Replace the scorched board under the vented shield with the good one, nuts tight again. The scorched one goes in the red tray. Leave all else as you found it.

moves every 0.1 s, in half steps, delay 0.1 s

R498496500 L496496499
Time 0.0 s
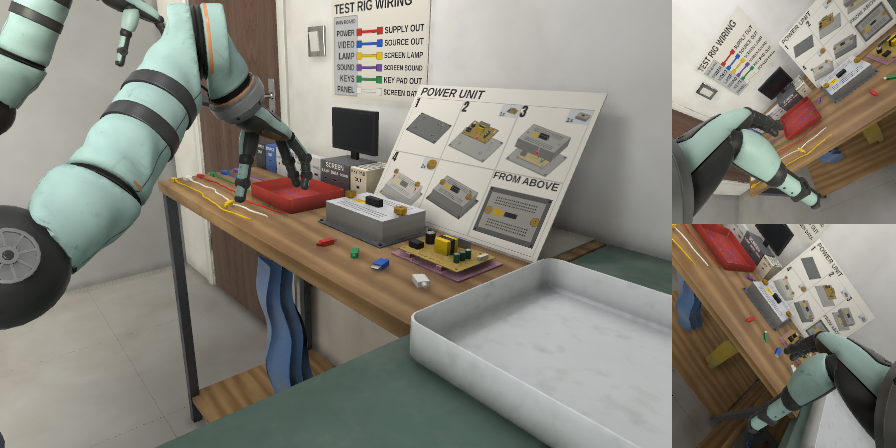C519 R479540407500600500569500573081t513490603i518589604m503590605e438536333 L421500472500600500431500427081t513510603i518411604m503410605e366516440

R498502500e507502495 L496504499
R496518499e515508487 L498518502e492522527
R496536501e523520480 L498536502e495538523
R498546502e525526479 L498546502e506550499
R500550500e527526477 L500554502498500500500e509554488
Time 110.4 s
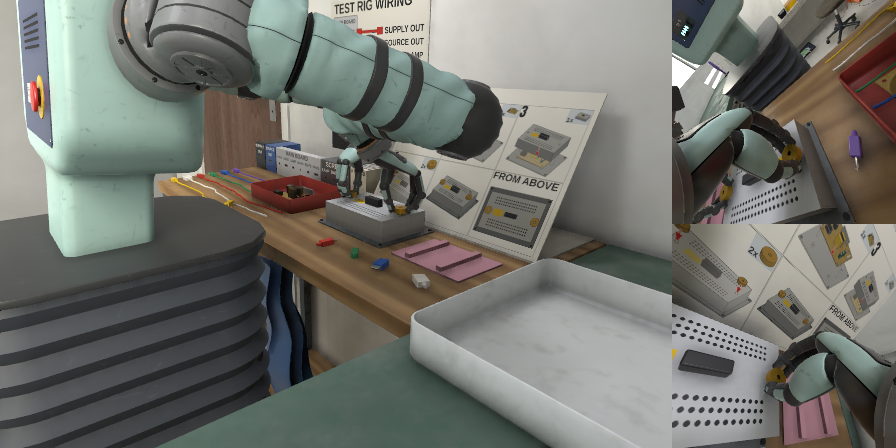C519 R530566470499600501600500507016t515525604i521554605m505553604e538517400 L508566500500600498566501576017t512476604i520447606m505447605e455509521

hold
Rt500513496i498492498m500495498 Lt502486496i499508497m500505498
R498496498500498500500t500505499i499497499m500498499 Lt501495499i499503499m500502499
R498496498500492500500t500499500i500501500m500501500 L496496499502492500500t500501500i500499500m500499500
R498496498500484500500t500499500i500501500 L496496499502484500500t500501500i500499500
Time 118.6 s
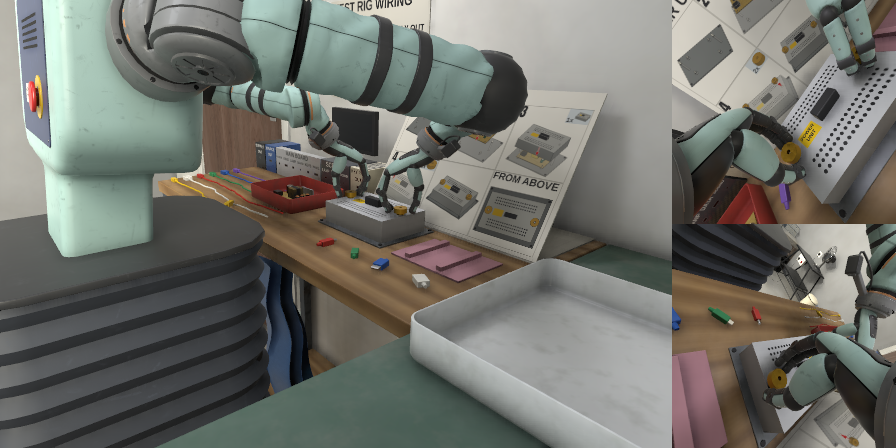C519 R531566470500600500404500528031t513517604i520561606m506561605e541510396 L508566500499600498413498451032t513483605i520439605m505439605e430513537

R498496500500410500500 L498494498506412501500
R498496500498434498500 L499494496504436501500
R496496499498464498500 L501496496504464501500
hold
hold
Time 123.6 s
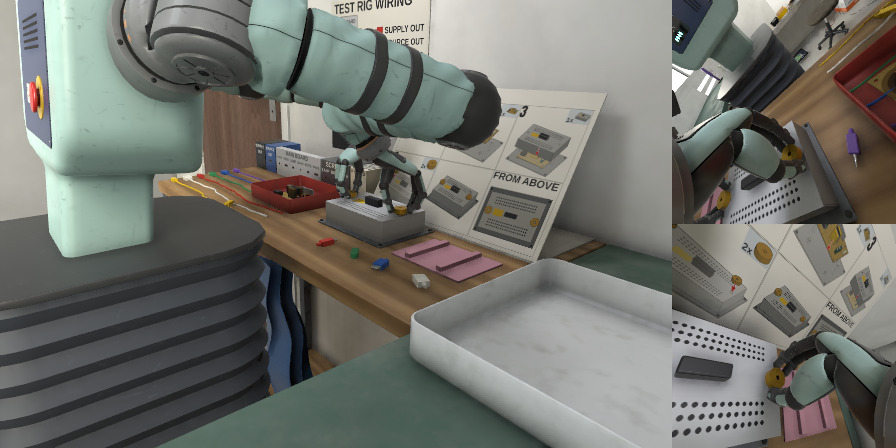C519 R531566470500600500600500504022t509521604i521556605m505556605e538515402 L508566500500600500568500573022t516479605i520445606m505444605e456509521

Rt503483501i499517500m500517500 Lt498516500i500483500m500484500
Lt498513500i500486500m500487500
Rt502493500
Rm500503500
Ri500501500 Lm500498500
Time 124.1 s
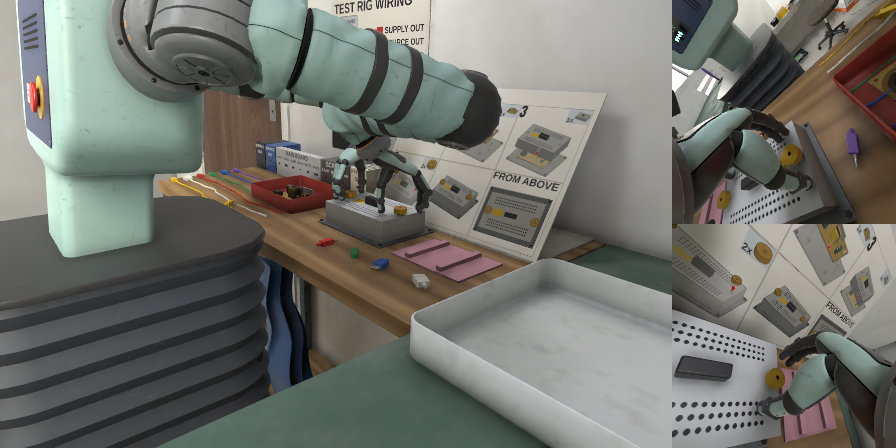C519 R531566470500600500600500504058t512504604i520575605m505575605e538515402 L508566500500600500568500573059t513496605i520424606m505425606e456509521

hold
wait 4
R498488500 L496488499
R498470500 L496470499
R497454495500496500500 L496456499500494500500
R494448489500486500500 L492450498500486500500e490466518
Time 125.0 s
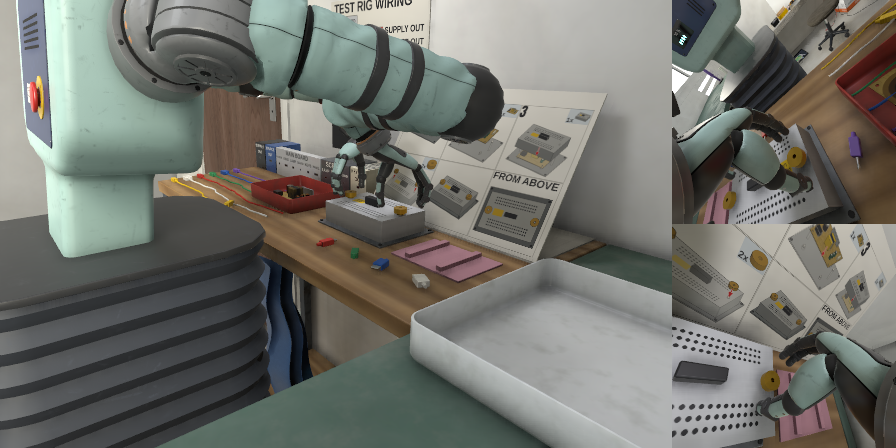C519 R531562470500600500600500505059t513503604i520575605m505575605e539513402 L508562500500600500567500574060t513497605i520424606m505424606e455507521

R492452480500472500500 L484454499500474500500
R491462467500454500500 L476466499500456500500
R488472459500440502500 L467478501500440500500
R487474454500432500500 L465480503500432500500
R486474452500430500500 L463480502498428500500
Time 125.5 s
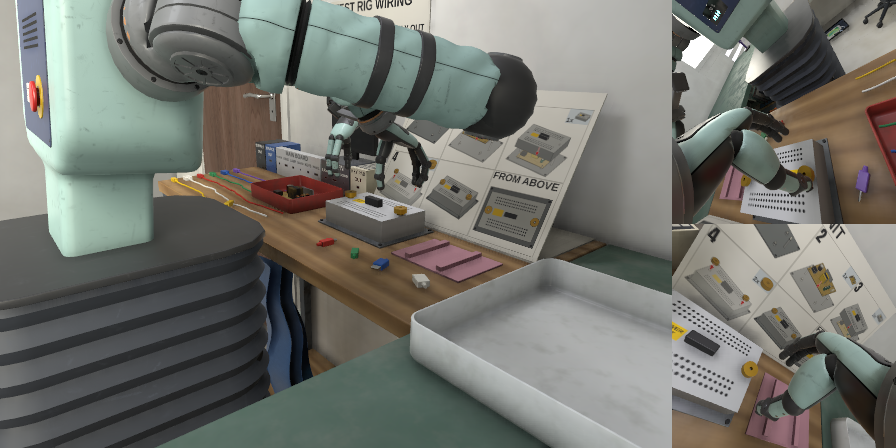C519 R529553464499600500593500538059t513503604i520575605m505575605e543510389 L503554501500600501540499592060t513497605i520424606m505424606e444502532

R486474450498430500500 L461482502498428500500
R488474452500428500500 L461482502498428500500
R488474452500428502500 L463480502498426500500
R488476452500430502500 L463480500498426500500
R489476455500432502500 L463480500498428500500
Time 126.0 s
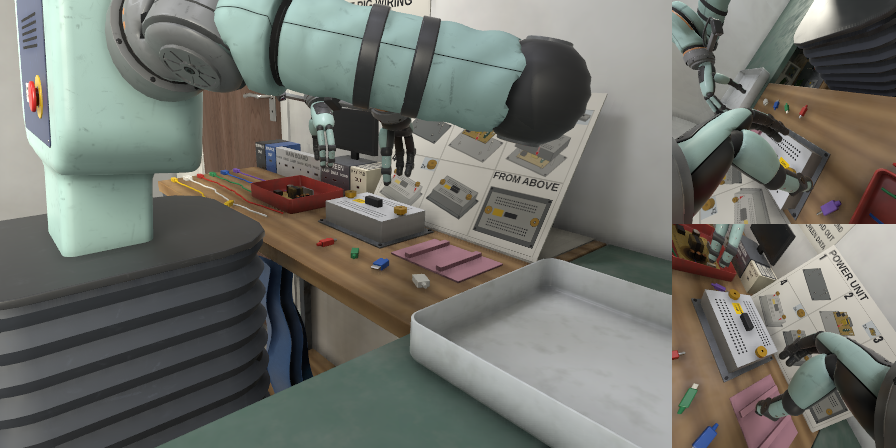C519 R525545449500600500542500591059t513503604i520575605m505575605e543508361 L492548501500600501465499594060t513497605i520424606m505424606e420499544

R490478461500442502500 L463480502498430500500e428458511
R493484474500460502500 L463480502498430500500
R497492485500478502500 L463480500498430500500
L465482501500432500500
L471484502500444500500
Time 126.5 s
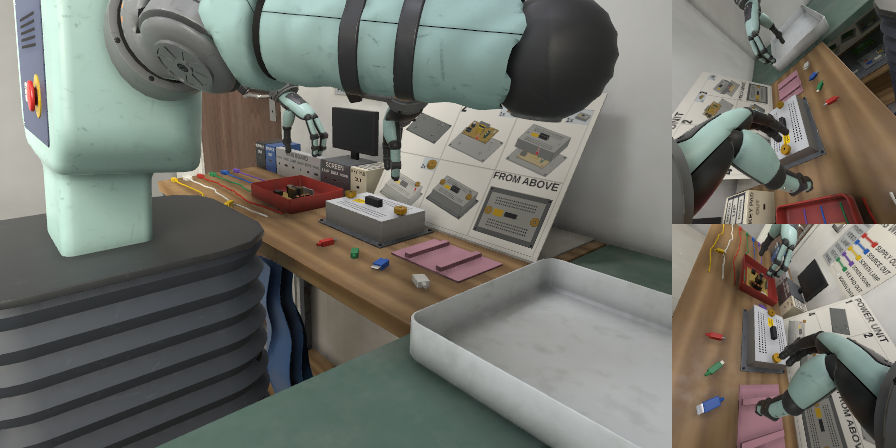C519 R524542442500600500503500600059t513503604i520575605m505575605e540500347 L482544502500600500414500551060t513497605i520424606m505424606e400488547

R498496500 L480486500498460500500
L488492499500476500500
L494496499500490500500
hold
hold
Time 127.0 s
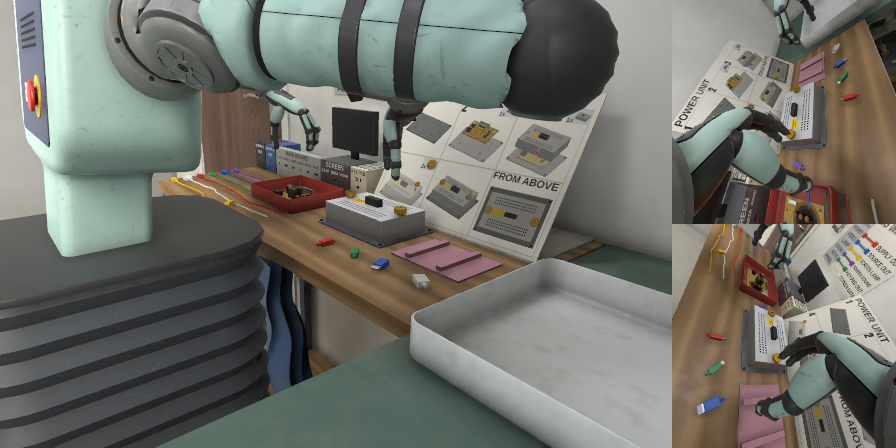C519 R524542442500600500504500600059t513503604i520575605m505575605e540500347 L479542502500600500403500526060t513497605i520424606m505424606e394484546

hold
hold
hold
hold
hold
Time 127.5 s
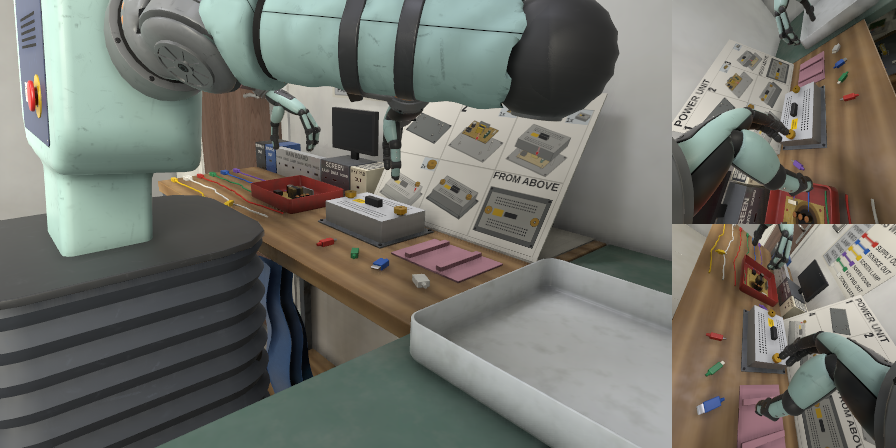C519 R523542442500600500504500600059t513503604i520575605m505575605e540500347 L479542502500600500403500526060t513497605i520424606m505424606e394484546

hold
hold
hold
hold
hold
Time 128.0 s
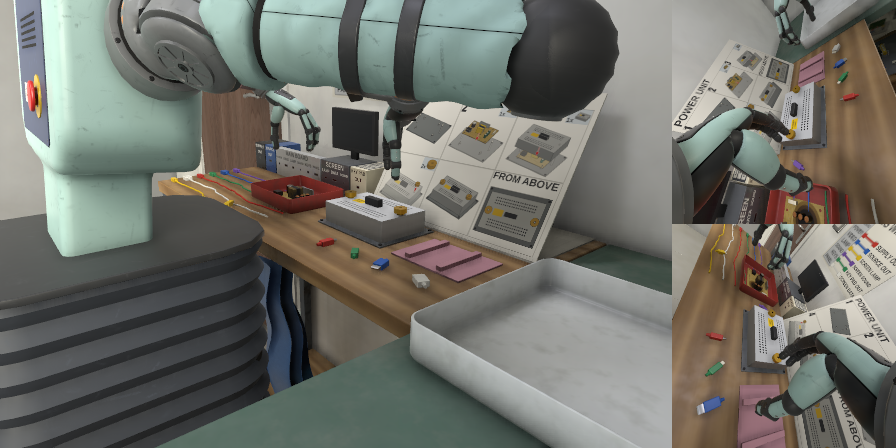C519 R523542442500600500504500600059t513503604i520575605m505575605e540500347 L479542502500600500403500526060t513497605i520424606m505424606e394484546

done
